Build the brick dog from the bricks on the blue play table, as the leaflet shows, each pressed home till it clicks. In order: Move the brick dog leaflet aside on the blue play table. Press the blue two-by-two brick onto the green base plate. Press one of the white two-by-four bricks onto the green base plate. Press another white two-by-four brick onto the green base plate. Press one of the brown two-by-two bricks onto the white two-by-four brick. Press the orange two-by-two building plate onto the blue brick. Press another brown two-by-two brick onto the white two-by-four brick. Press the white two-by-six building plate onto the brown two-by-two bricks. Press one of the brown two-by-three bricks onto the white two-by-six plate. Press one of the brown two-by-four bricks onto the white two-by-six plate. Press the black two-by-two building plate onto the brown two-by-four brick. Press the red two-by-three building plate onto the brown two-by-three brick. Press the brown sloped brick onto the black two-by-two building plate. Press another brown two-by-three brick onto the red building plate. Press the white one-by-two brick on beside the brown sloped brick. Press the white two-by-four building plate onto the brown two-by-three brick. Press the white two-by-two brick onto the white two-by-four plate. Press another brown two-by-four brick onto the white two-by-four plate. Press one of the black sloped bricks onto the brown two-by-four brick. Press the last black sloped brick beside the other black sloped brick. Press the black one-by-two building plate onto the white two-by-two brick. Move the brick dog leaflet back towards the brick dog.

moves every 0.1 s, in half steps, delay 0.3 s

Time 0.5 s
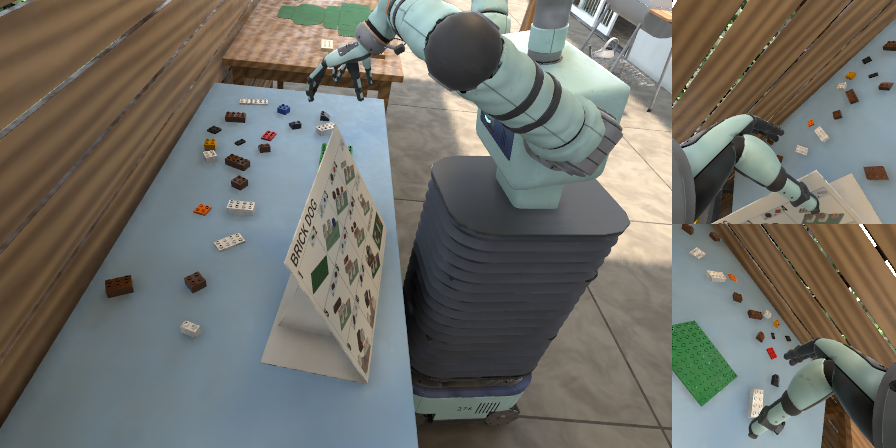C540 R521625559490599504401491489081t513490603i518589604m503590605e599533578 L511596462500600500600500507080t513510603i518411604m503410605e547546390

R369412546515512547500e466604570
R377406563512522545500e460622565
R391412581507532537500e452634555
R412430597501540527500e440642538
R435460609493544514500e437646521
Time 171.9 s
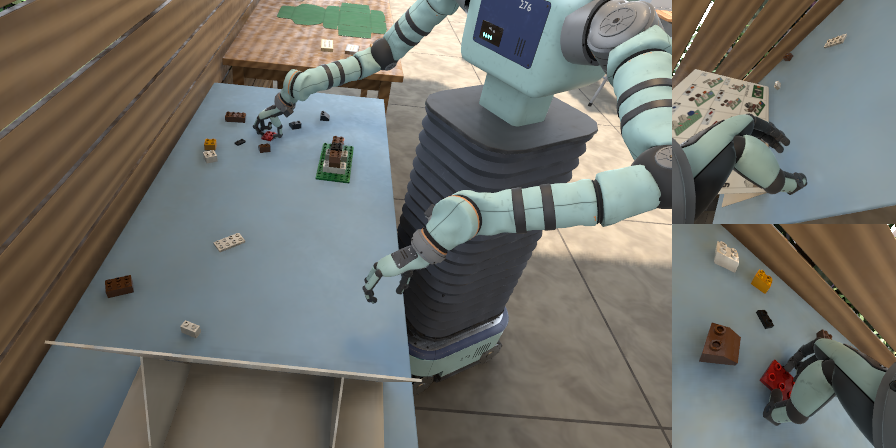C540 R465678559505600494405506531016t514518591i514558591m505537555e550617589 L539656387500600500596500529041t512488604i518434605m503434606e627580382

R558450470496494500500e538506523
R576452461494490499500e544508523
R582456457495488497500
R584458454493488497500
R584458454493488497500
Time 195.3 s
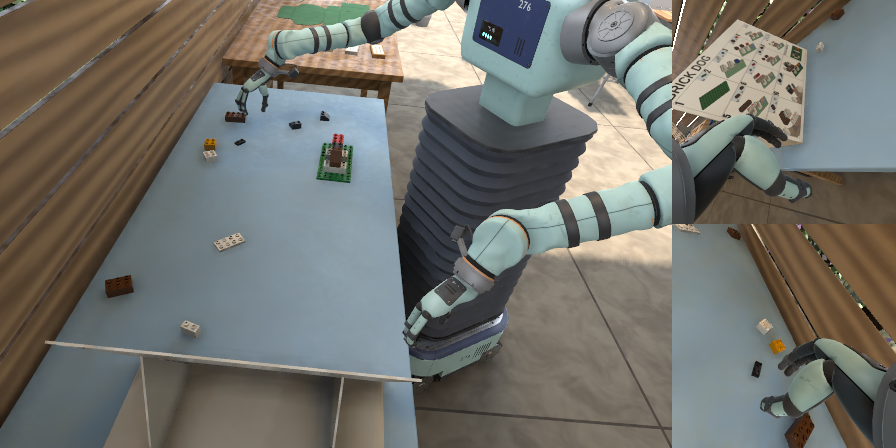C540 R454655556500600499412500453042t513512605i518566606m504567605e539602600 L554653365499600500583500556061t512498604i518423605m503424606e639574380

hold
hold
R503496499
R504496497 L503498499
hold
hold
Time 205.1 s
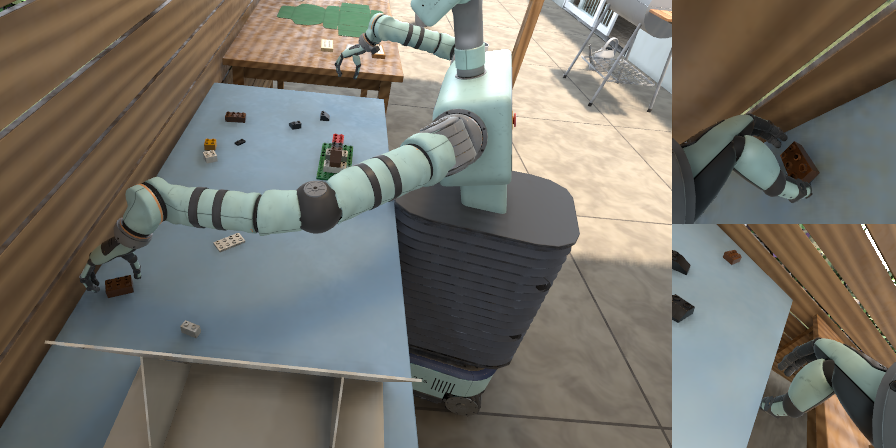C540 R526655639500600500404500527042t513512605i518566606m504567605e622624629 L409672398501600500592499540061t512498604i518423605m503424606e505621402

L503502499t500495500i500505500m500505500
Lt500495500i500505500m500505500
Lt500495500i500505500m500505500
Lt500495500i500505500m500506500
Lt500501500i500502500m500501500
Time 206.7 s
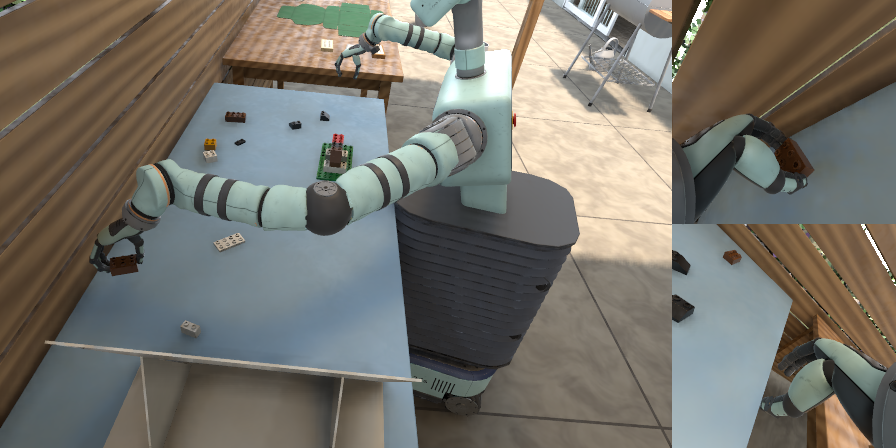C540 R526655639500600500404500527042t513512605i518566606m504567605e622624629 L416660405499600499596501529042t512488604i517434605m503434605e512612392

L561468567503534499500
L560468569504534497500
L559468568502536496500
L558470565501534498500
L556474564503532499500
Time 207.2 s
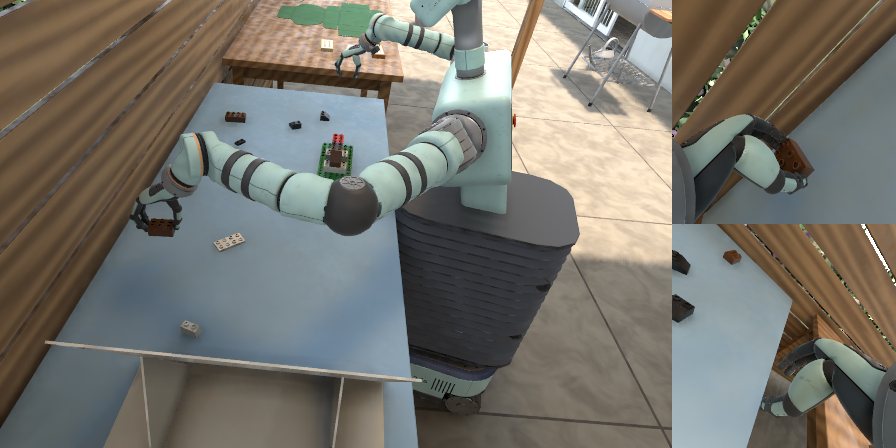C540 R526655639500600500404500527042t513512605i518566606m504567605e622624629 L431651424499600499600501498042t512488604i517434605m503434605e520605385

L550480557503524499500
L542486547501514498500
L527496531501506498500
L516504517
hold
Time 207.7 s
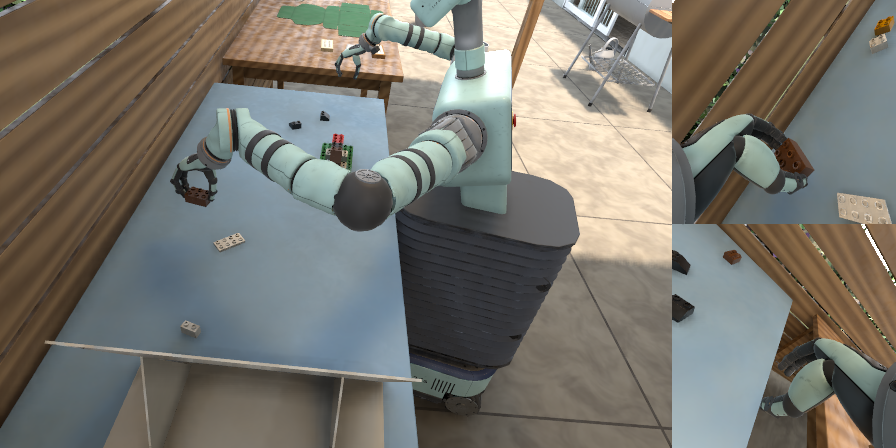C540 R526655639500600500404500527042t513512605i518566606m504567605e622624629 L445645441500600499596500471042t512488604i517434605m503434605e522601384

hold
hold
R503498499 L503498499
L503500499
R501498498e496496498 Le496496505
R501498498e496492498 Le496492505
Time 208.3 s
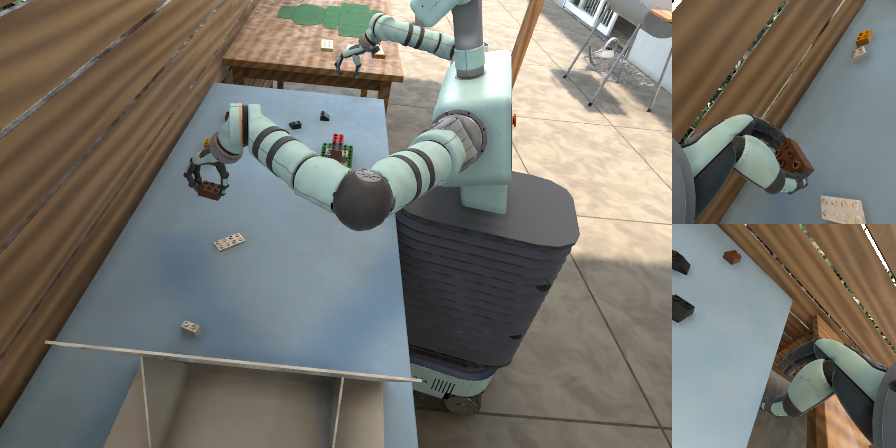C540 R526655639500600500404500527042t513512605i518566606m504567605e622624629 L447646444500600500595500470042t512488604i517434605m503434605e522601384

Re497490496 L503498499e497492505
R503502499e496492494 Le495496506
Re497490492 Le497490505
R503500499e495492491 Le498490508
Re496492489 Le498488508
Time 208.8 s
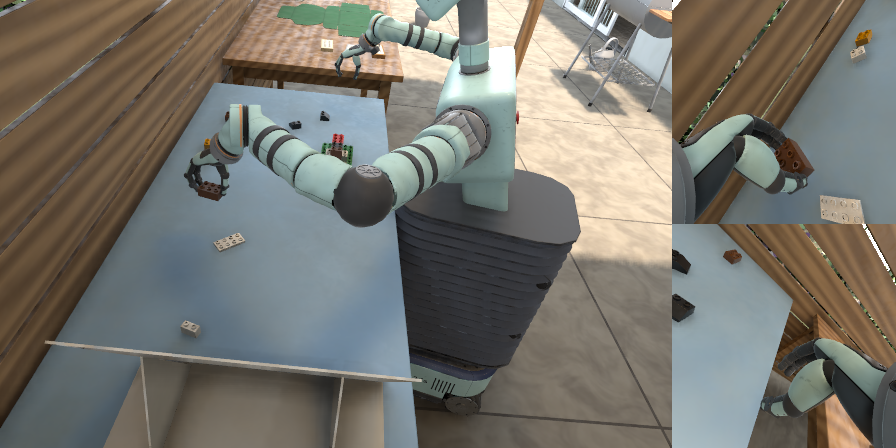C540 R526655639500600500404500527042t513512605i518566606m504567605e622622628 L448646444500600500595500470042t512488604i517434605m503434605e522599384

Re495490487 Le500486509
Re496490485 Le502488510
Re494490484 Le501486512
Re494490484 Le501486512
Re494488484 Le501486512
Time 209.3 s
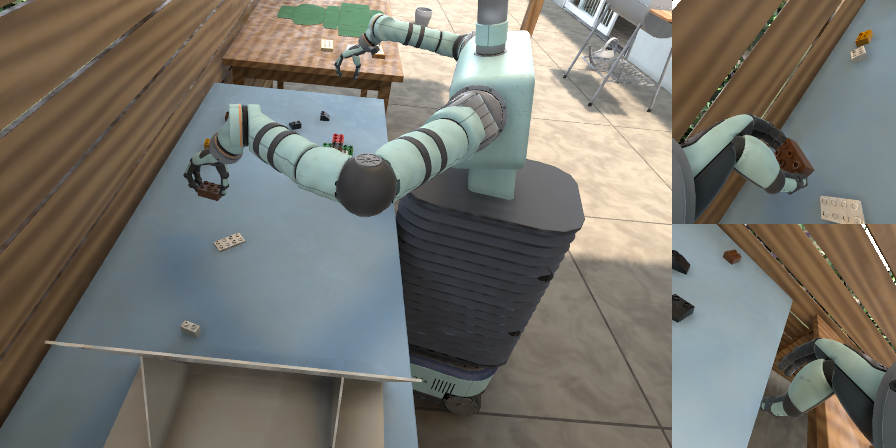C540 R526655639500600500404500527042t513512605i518566606m504567605e622618625 L447646445500600500595500470042t512488604i517434605m503434605e523594386

Re494486484 Le503486512
Re495486482 Le503486512
R503496499e493484481 Lt501473493e505486513
Re493482481 L503496499e504484515
R503496499e493484483 Le503486512
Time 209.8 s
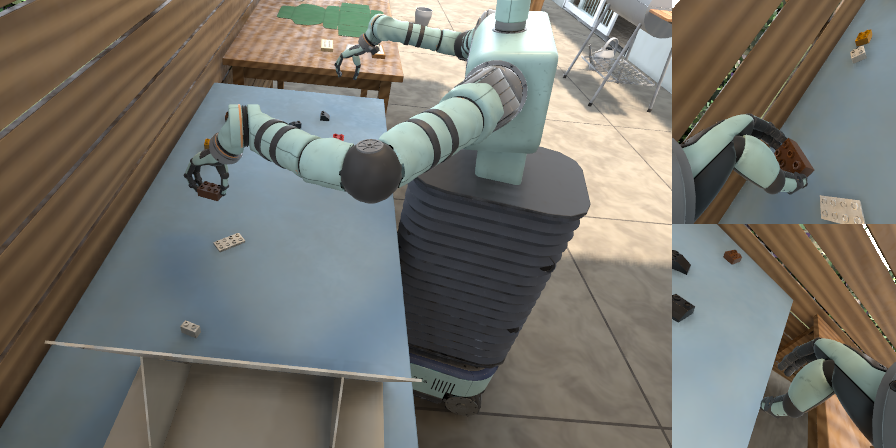C540 R526656639500600500404500527042t513512605i518566606m504567605e622615621 L447646445501600500595499470042t512488604i517434605m503434605e524589388

Re493488488 Le501490512
Re494490490 L500496500e502492510
R501494498e494490493 Le501494507
Re496492494
L503494499
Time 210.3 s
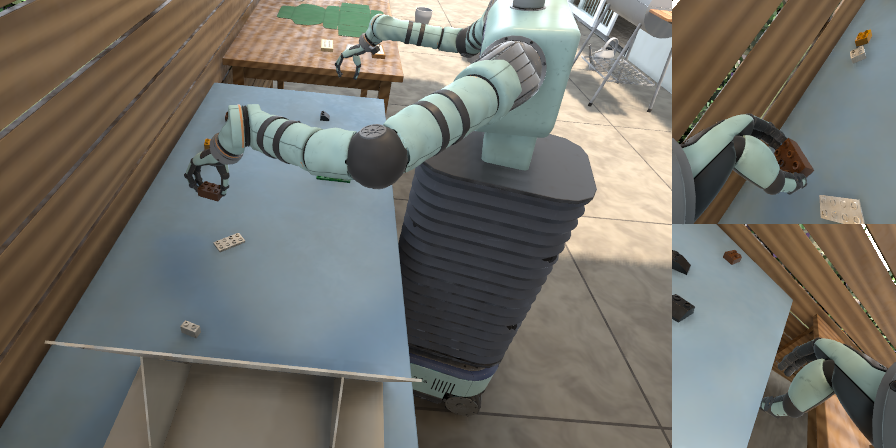C540 R526656639500600500404500527042t513512605i518566606m504567605e621610617 L448646444501600500595499470042t512488604i517434605m503433605e525585391

L503494499
R502496501
hold
hold
L504494500
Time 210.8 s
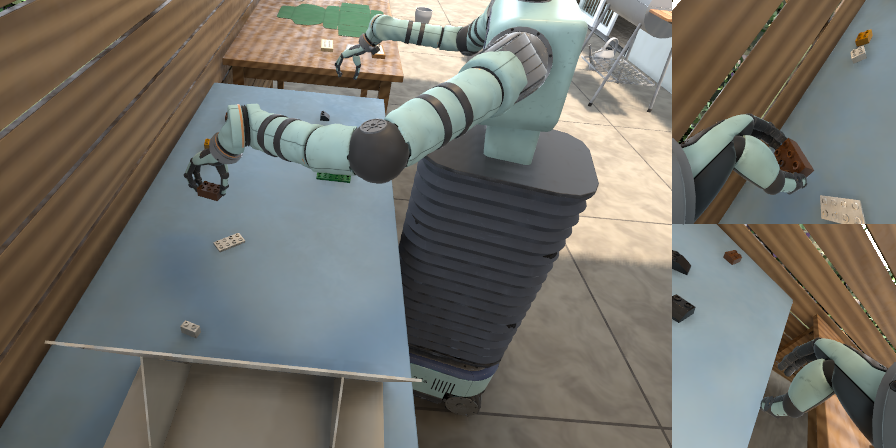C540 R526655639500600500404500527042t513512605i518566606m504567605e620609616 L448646444500600500595500470042t512488604i517434605m503433605e526585392

L510494507500502500500
L518494518
L535494539500508500500
L549494555500514500500
L557494562500524500500
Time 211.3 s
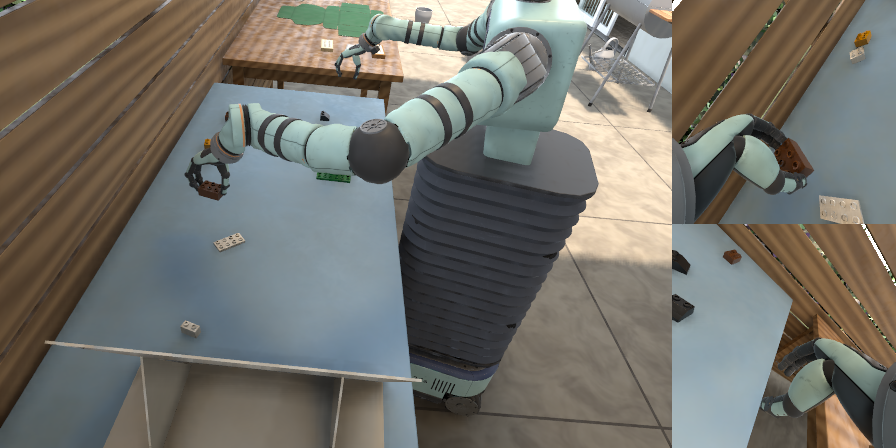C540 R526655639500600500404500527042t513512605i518566606m504567605e620609616 L449646446501600500595499469042t512488604i517434605m503433605e526585391

L559494566502532501500
L558494565500534500500
L558494565501534498500
L558494565501534498500
L558494565500534500500
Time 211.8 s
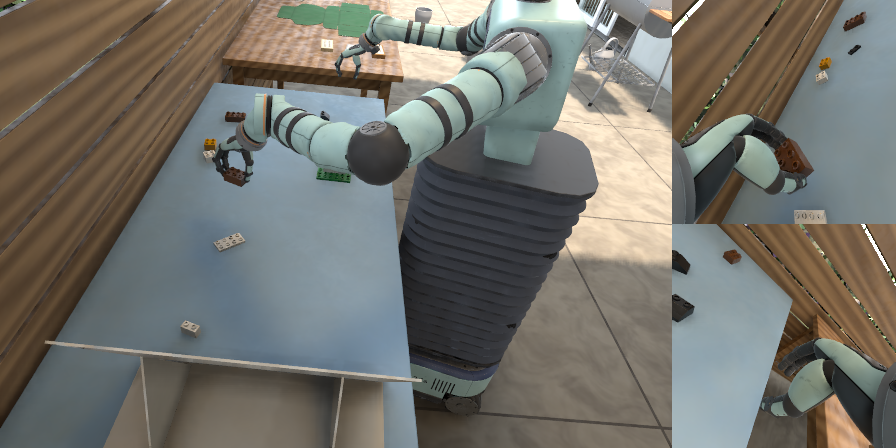C540 R526655639500600500404500527042t513512605i518566606m504567605e620609616 L462645462500600500587500450042t512488604i517434605m503433605e526586392

L557494562500534500500
L557496562501534498500
L558496565503536499500
L558494565502536501500
L558494563500534500500
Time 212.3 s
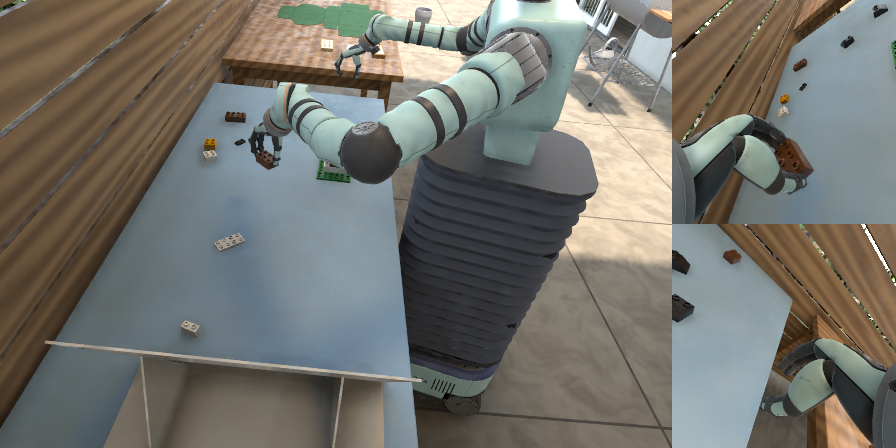C540 R526655639500600500404500527042t513512605i518566606m504567605e620609616 L477644480500600499566500425042t512488604i517434605m503433605e523589397

L557494562501534498500
L557494562501534498500
L558494563500534500500
L558496563500534500500
L556494564503534499500
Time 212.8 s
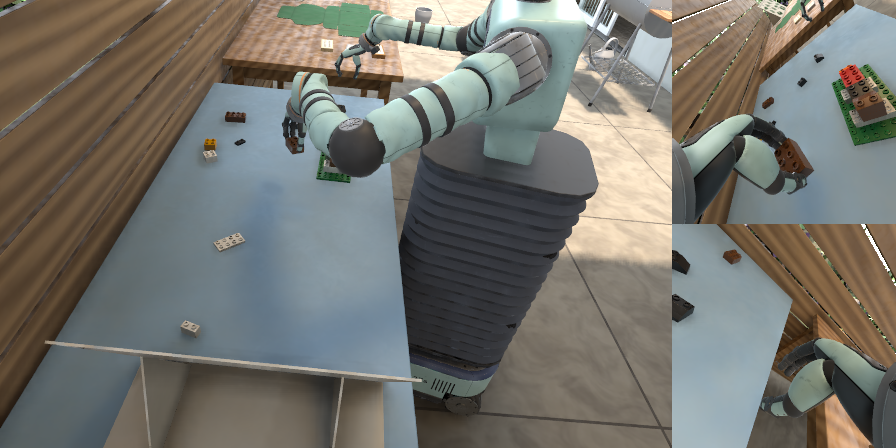C540 R526655639500600500404500527042t513512605i518566606m504567605e620609616 L492644499500600500538500408042t512488604i517434605m503433605e518592407

L557494562501534498500
L558496563500534500500
L559504566502528501500
L557512562503522499500
L543524545500514500500
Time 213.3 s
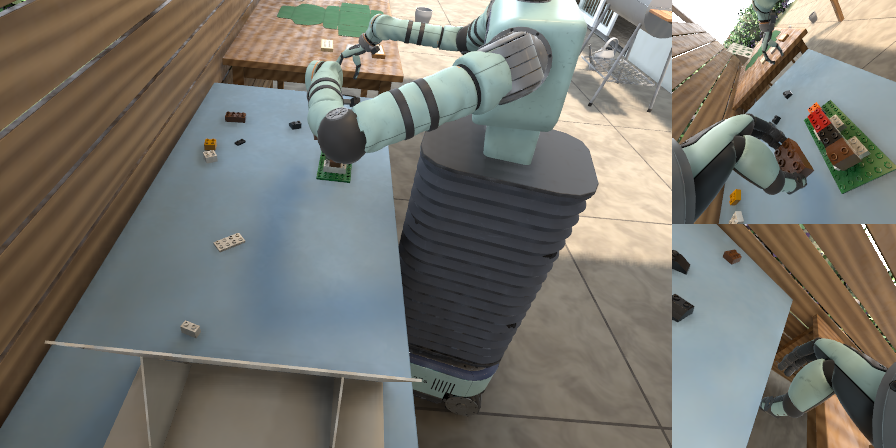C540 R526655639500600500404500527042t513512605i518566606m504567605e620609616 L507643517500600499506499400042t512488604i517434605m503433605e513594423

L526534528
L515530511
L504520500
L501508498
L501500498
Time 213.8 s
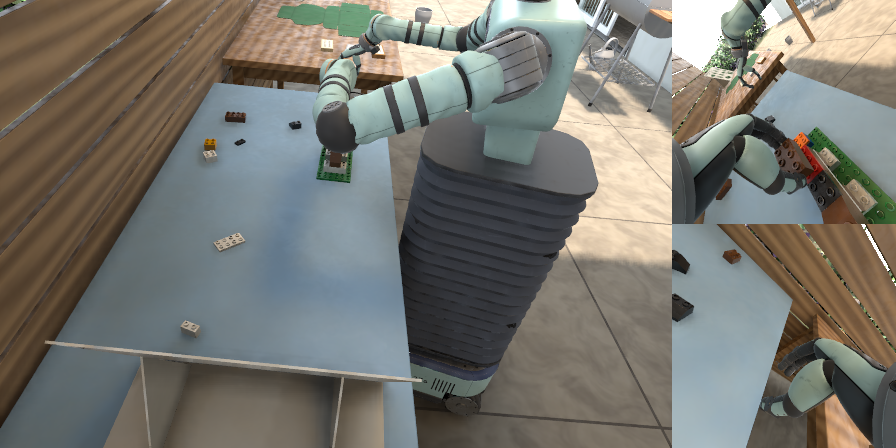C540 R526655639500600500404500527042t513512605i518566606m504567605e620609616 L518650530500600499492499400042t512488604i517434605m503433605e514600435

hold
hold
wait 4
L500496496
hold
hold
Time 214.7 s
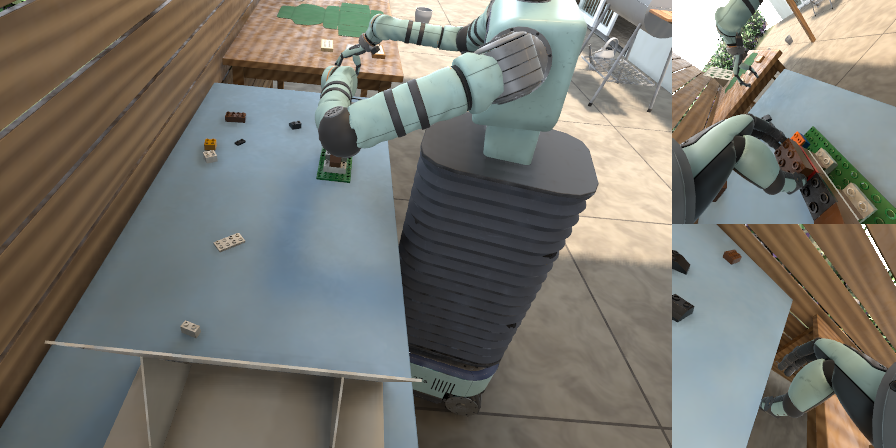C540 R526655639500600500404500527042t513512605i518566606m504567605e620609616 L519652530499600500492500400042t512488604i517434605m503433605e515601435

hold
L501498498
L500500500
L500500500500498500500
L500502500
L501504498
L502504496
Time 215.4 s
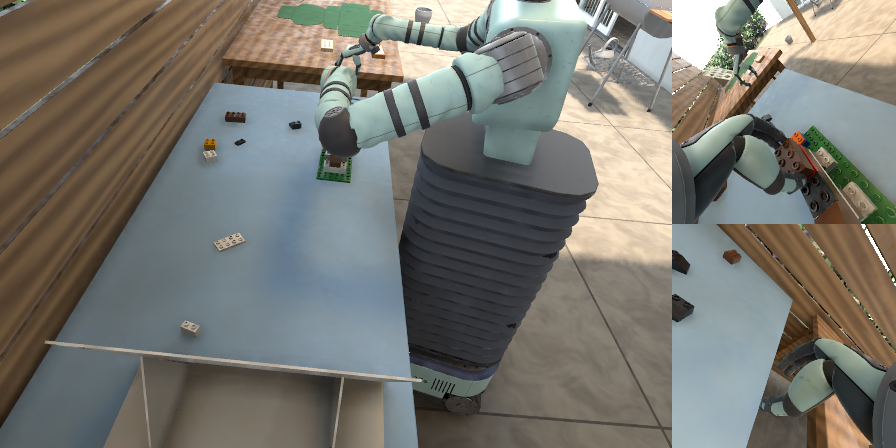C540 R526655639500600500404500527042t513512605i518566606m504567605e620609616 L518653530500600500493500400042t512488604i517434605m503433605e515602435

hold
hold
hold
L501502498t503471492i500519496m501511497
L501506498t503470491
L501510498
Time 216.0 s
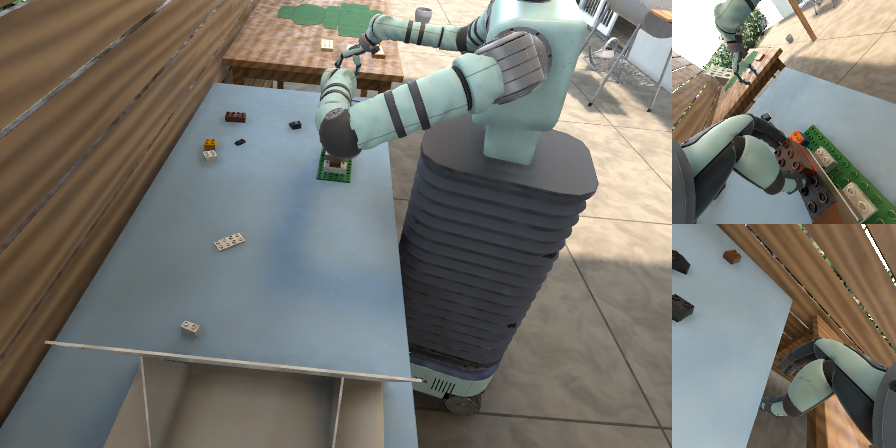C540 R526655639500600500404500527042t513512605i518566606m504567605e620609616 L518654531500600500493500400042t512488604i517434605m503433605e515602435

L501516498
L502518496
L501518498
L502518496500500500500
L502518496
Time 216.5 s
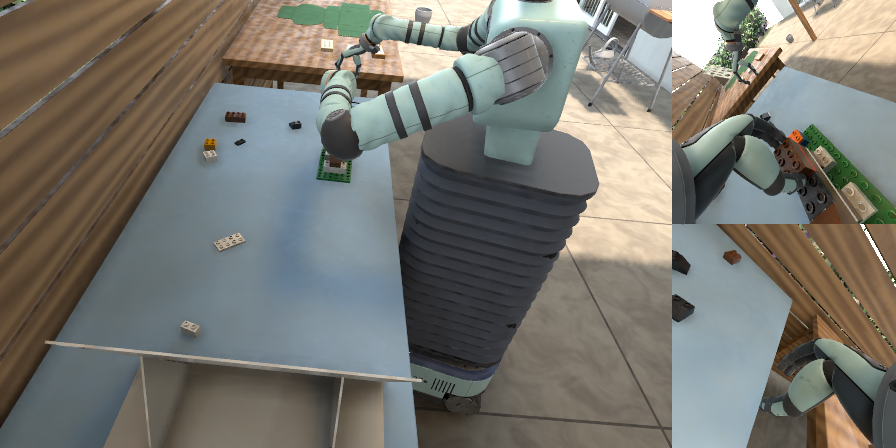C540 R526655639500600500404500527042t513512605i518566606m504567605e620609616 L518655531499600500493500400041t512488604i518434605m503434605e516603435

hold
L502518496
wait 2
L502506496
L502498496t502477496i500514498m500508499
L502498496t501492500i500505500m500503500
L502498496t500501500i500499500m500500499
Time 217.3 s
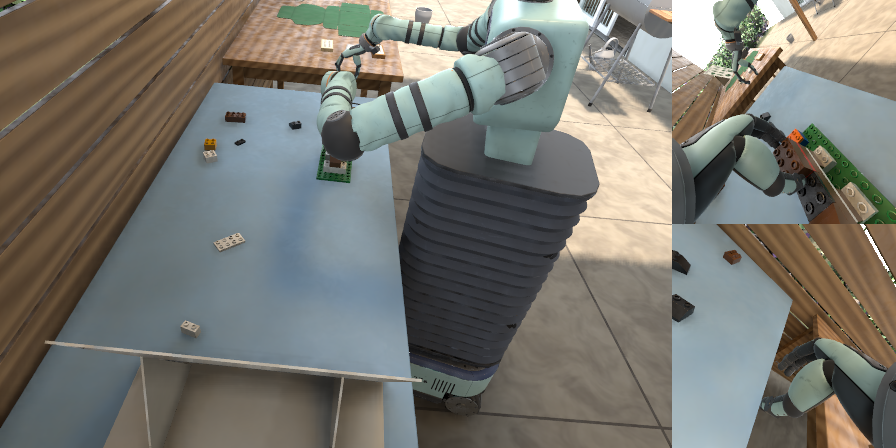C540 R527655639500600500404500527042t513512605i518566606m504567605e620609616 L518655531499600500494500400041t512488604i518434605m503434605e516603435

Lt500501500m500499500
Lt500502500i500498500m500498500
Lt500502500i500498500m500498500
Lt500506500i500495500m500495500
Lt500506500i500493500m500493500
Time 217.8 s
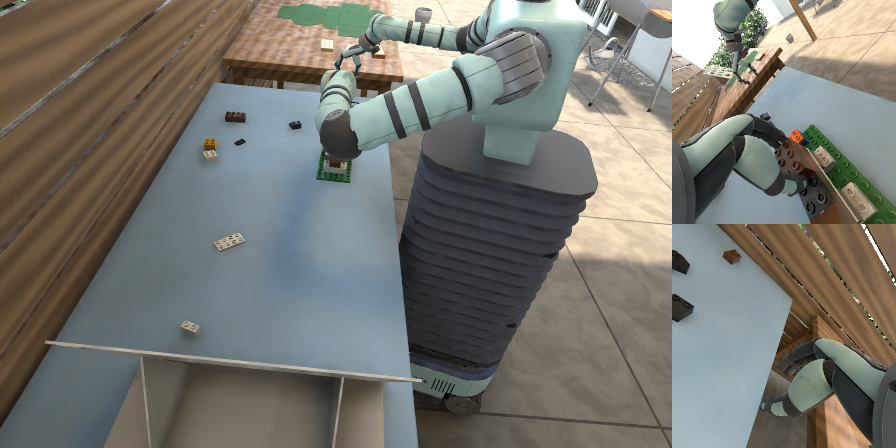C540 R526655639500600500404500527042t513512605i518566606m504567605e620609616 L518655531499600500493500400046t512491604i518432605m503432605e516603435

Li500495500m500495500
Lt501502500m500498500
L503494499t501500500
L503484499
L500472496
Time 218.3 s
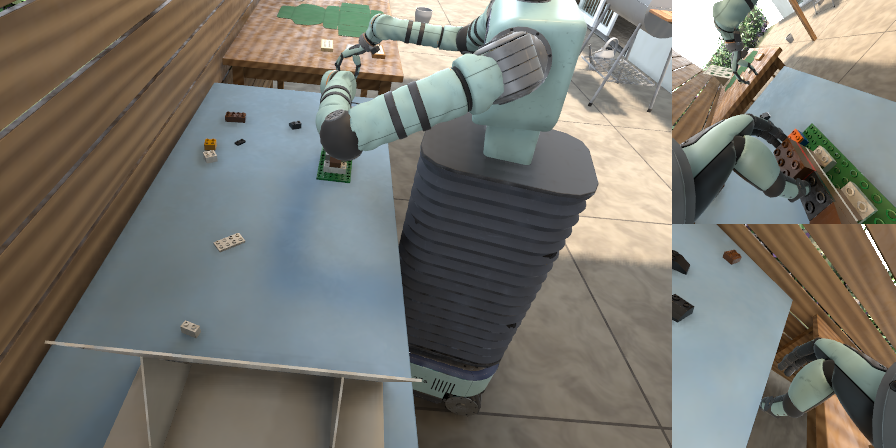C540 R526655639500600500404500527042t513512605i518566606m504567605e620609616 L518655530499600500493500400058t512497604i518426605m503425605e516603435

L495456487500498500500
L491448473501496498500t500495500i500504500m500503500
L478458448500490500500t500490500i500509500m500508500
L468476423500480500500t500486500i500513500m500512500
L466490417500472500500t500493500i500508500m500509500
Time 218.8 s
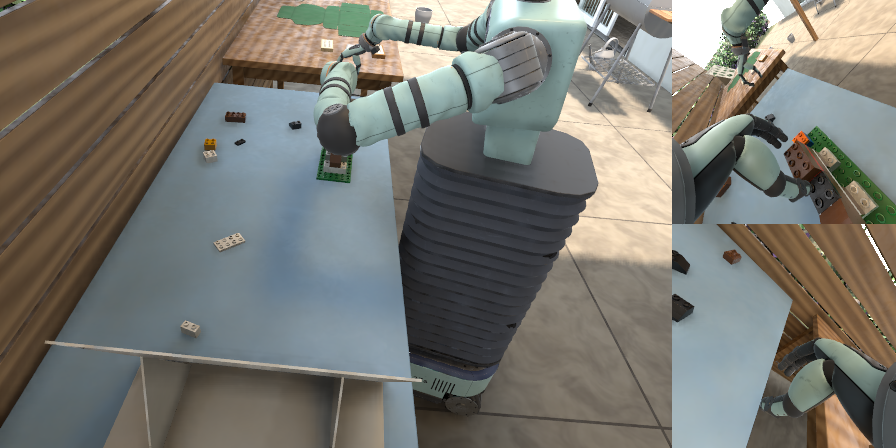C540 R526655639500600500404500527042t513512605i518566606m504567605e620609616 L517647528500600500495500400057t513496604i518426605m503426605e513598432

L468500423500468500500t500493500m500502500
L470506433500466500500t500501500i500501500m500501500
L472508438500464500500t500497500i500503500m500503500
L474506439500464500500t501493499i500507499m500504499
L476506440498464499500t500499500i500501500m500502500
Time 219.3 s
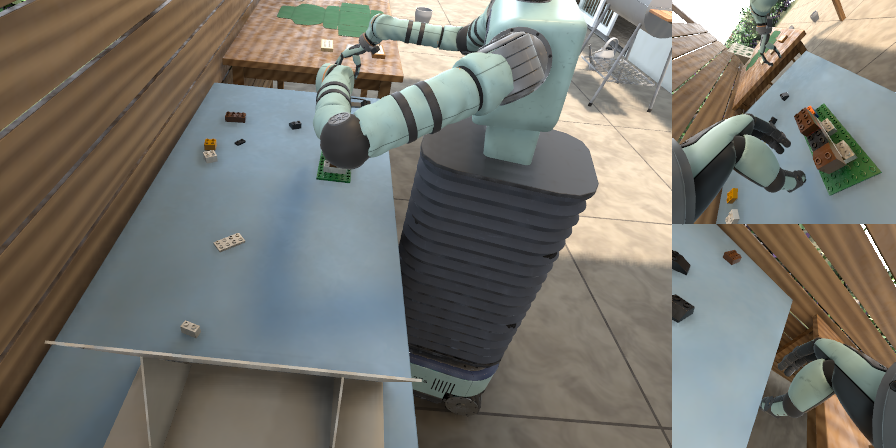C540 R526655639500600500404500527042t513512605i518566606m504567605e620609616 L508644508499600500521501402035t513484604i518437605m503435605e517595412

L476506440500464500500t500495500i500503500m500502500
L474506439500464500500t501487497i500508498m500505499
L474506439500464500500t500498500i500501500m500501500
L476506440500464500500t500504501i500497501
L476506440500464500500
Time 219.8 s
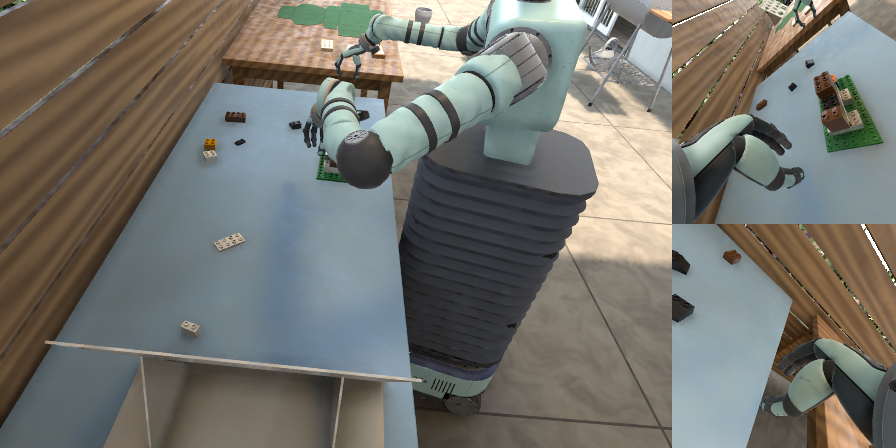C540 R526655639500600500404500527042t513512605i518566606m504567605e620609616 L501647491500600500553500415024t513478604i518443605m503440605e524594398

L476508440499464502500
L475506441499464502500i500499500
L473506441500464500500
L473506441500464500500
L476506440497464501500
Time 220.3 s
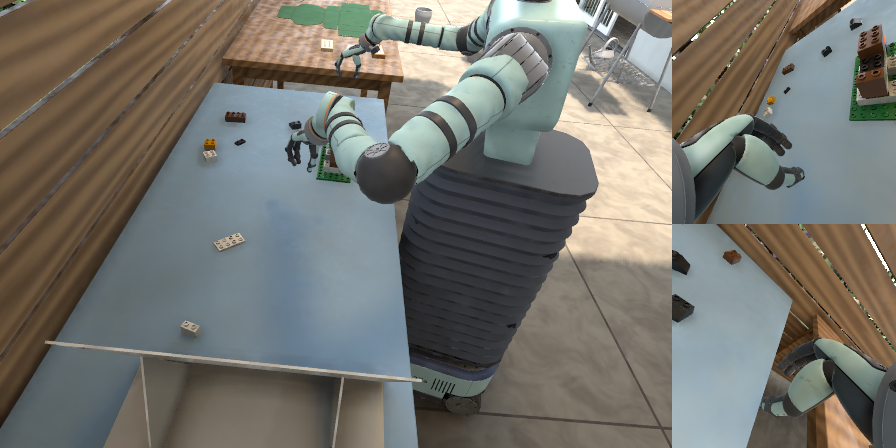C540 R526655639500600500404500527042t513512605i518566606m504567605e620609616 L494649475500600501579501439029t513481605i518440606m503440605e531593389

L476506440497464501500
L473506441500464500500
L475506441500464500500
L476506440499464502500
L476506440499464502500
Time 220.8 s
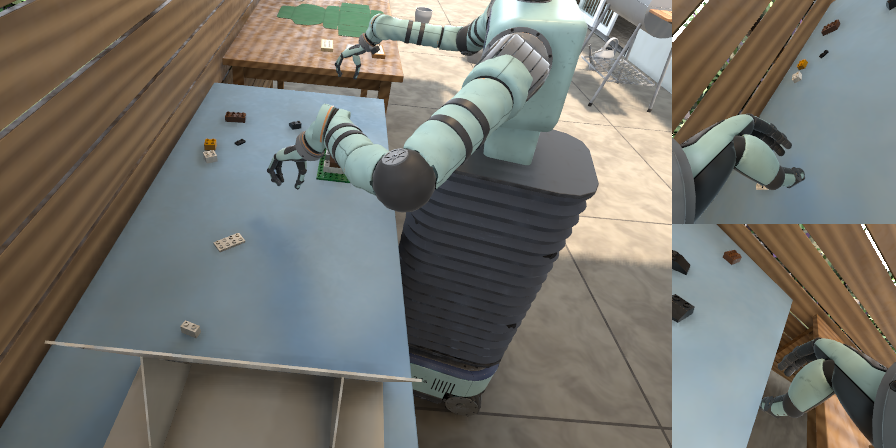C540 R526655639500600500404500527042t513512605i518566606m504567605e620609616 L487651458500600500595500469029t513482605i518440606m503440605e537591383

L475504441500464500500
L475506441500464500500
L474506439499464502500e504496497
L476506440499464502500e501494498
L475506441500464500500
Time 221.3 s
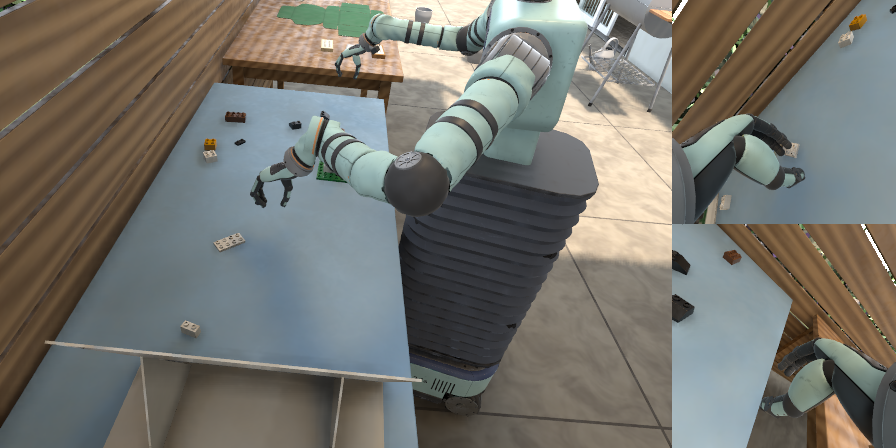C540 R526655639500600500404500527042t513512605i518566606m504567605e620609616 L479654442500600501600500503029t513482605i518440606m503440605e540590380

L475504441500464500500
L475504441498464499500
L476506440498464499500
L475506441499464502500
L475504441499464502500
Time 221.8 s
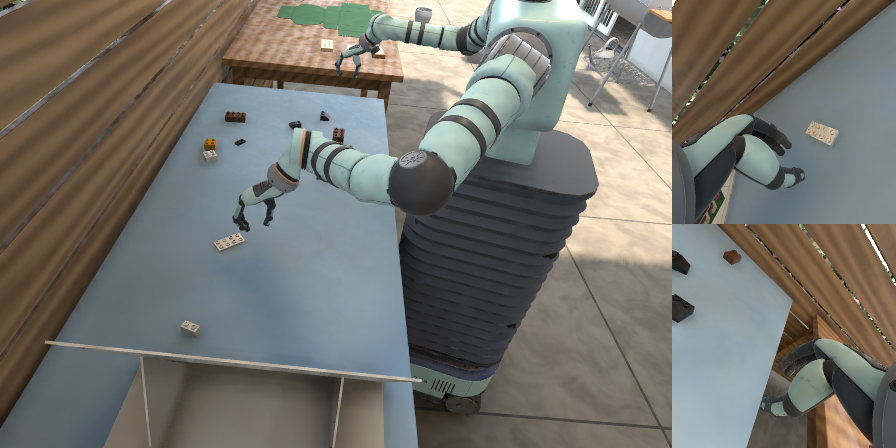C540 R526655639500600500404500527042t513512605i518566606m504567605e620609616 L472656426500600500593500537029t513482605i518440606m503440605e541589379

L475504441500464500500
L475504441500464500500
L475506441499464502500
L475506441497464501500
L475504441497464501500
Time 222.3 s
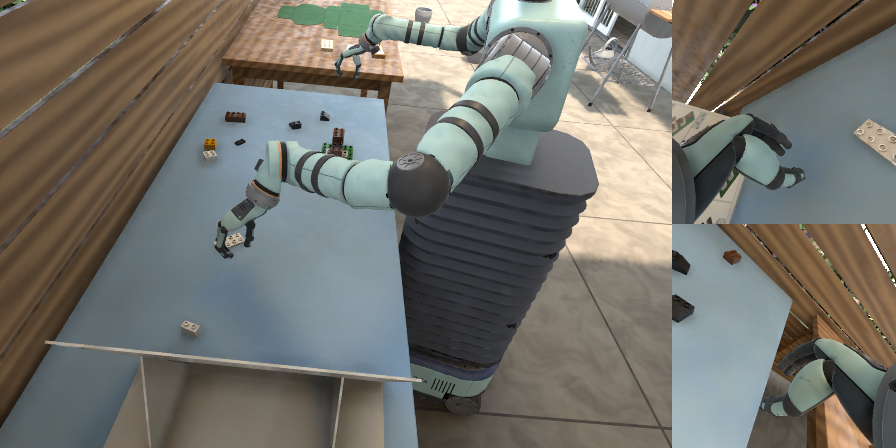C540 R526655639500600500404500527042t513512605i518566606m504567605e620609616 L465658409500600501575499566029t513482605i518440606m503440605e540591381

L473504436499464502500
L471506431500464500500
L467508425500470500500
L465510421499476502500
L469512430497484501500
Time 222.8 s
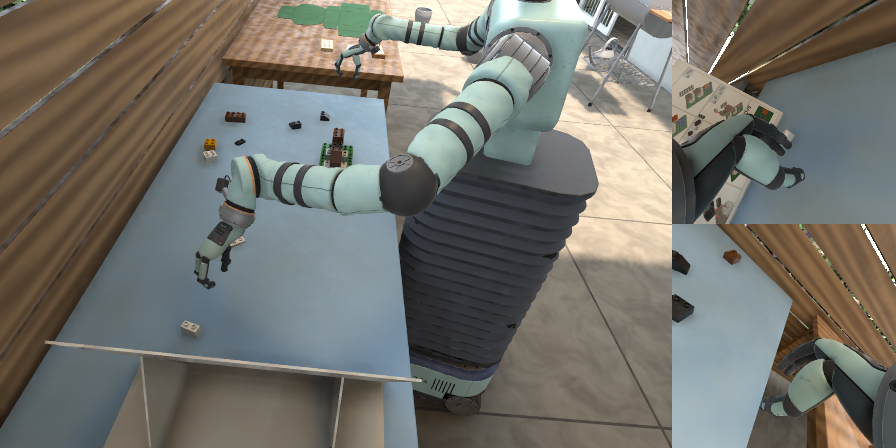C540 R526655639500600500404500527042t513512605i518566606m504567605e620609616 L457660392500600501548499588029t513482605i518440606m503440605e536594385

L476514444497492501500
L485512466
L494510484
L499504493
hold
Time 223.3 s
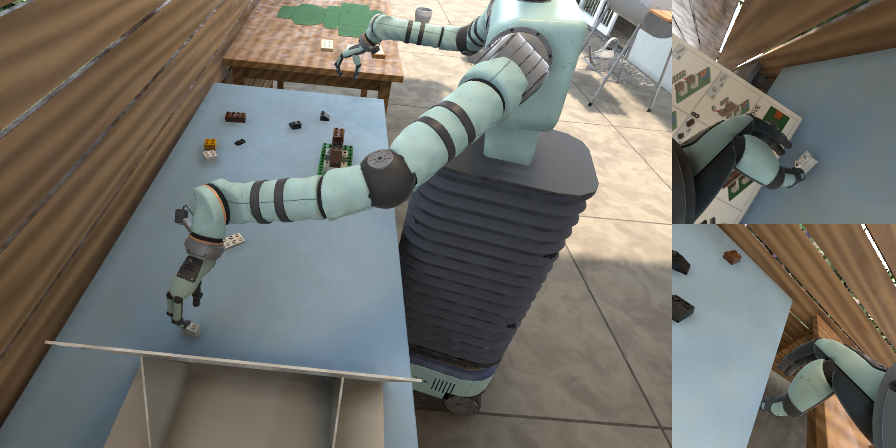C540 R526655639500600500404500527042t513512605i518566606m504567605e620609616 L450665375501600501535499594029t513482605i518440606m503440605e530597393

hold
hold
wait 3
L501498503
hold
hold
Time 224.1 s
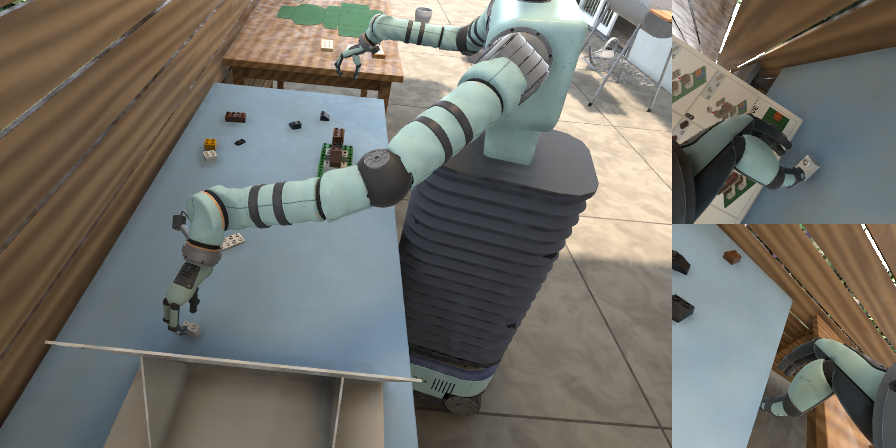C540 R526655639500600500404500527042t513512605i518566606m504567605e620609616 L450666374500600500536500593029t513482605i518440606m503440605e529597393

hold
L504504502
L505510503
L504516502
L504522502
L504520502
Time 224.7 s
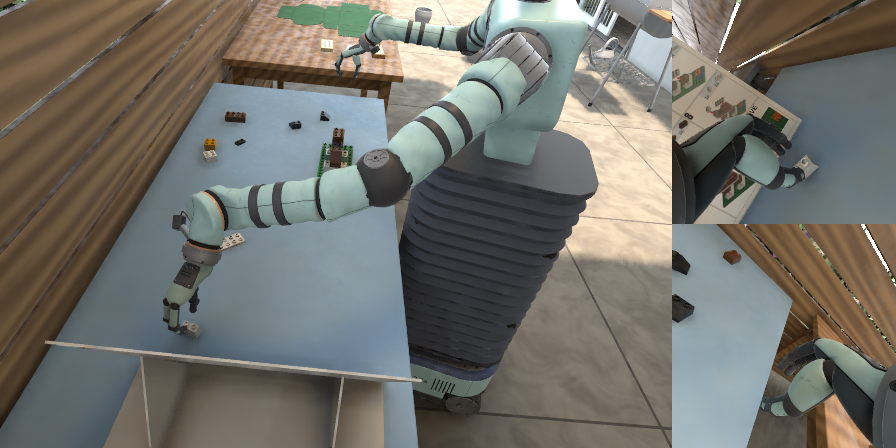C540 R526655639500600500404500527042t513512605i518566606m504567605e620609616 L450667375500600500536500593029t513482605i518440606m503440605e529598394

L502516501t500496500i500504500m500502501
L502510501t500494500i500506500m500504501
L502506501t500494500m500505500
Lt500495500i500506500m500506500
Lt500495500i500506500m500506500
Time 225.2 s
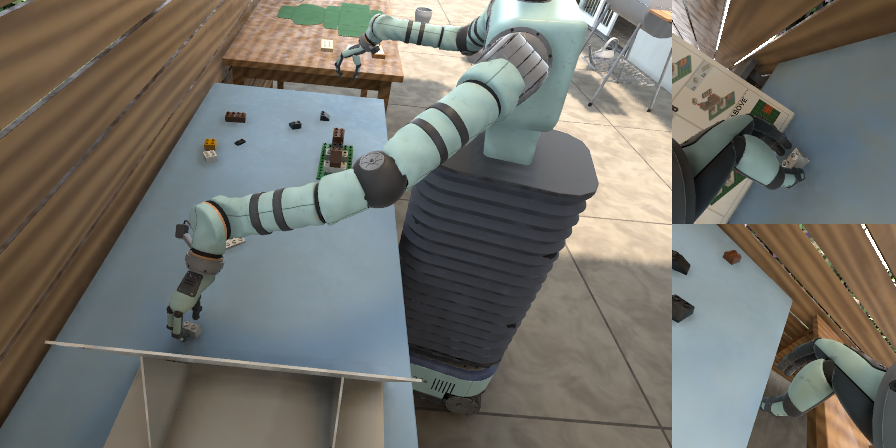C540 R526655639500600500404500527042t513512605i518566606m504567605e620609616 L450673375500600500536500593027t513480605i518441606m503441605e528601398

Lt500495500i500506500m500505500
Lt500495500i500506500m500506500
Lt500498499i500503499m500501499
Lt501488496i499508497m500504498
L503496499t502478491i499513494m501506496
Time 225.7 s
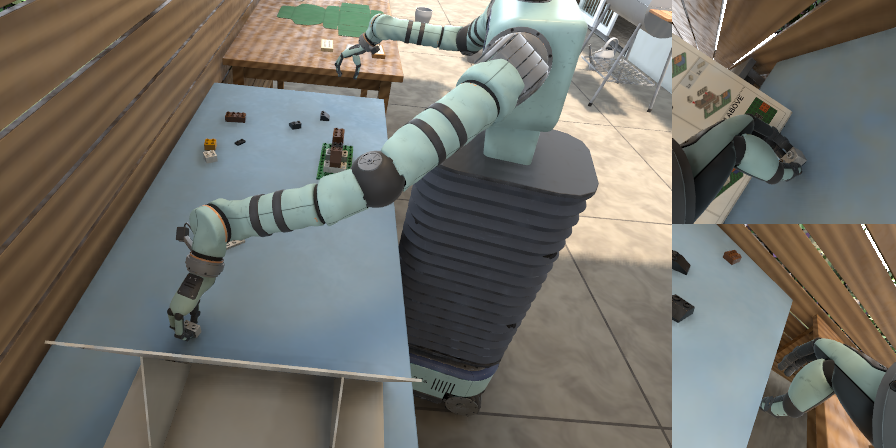C540 R526655639500600500404500527042t513512605i518566606m504567605e620609616 L450674375500600500536500593013t513474605i518449606m503448606e528601398

L503484499t503473488i499517492m501508496
L505472504e504482482
L513464524500504500500m500508497
L525464545500510500500t502475489
L537470562502518501500m500509496
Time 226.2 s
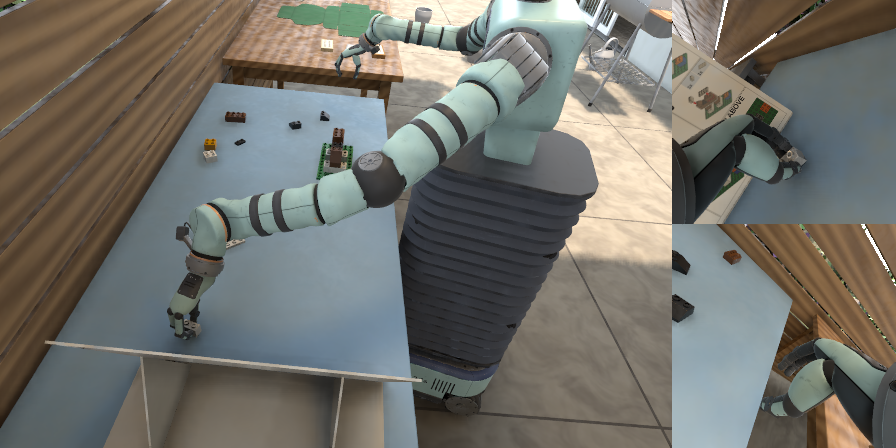C540 R526655639500600500404500527042t513512605i518566606m504567605e620609616 L450672375500600500536500593010t513472604i518450605m504449605e529599396

L542476571500528500500
L538482569501534498500
L533486560501536498500
L531488555501538498500
L530490554503538499500
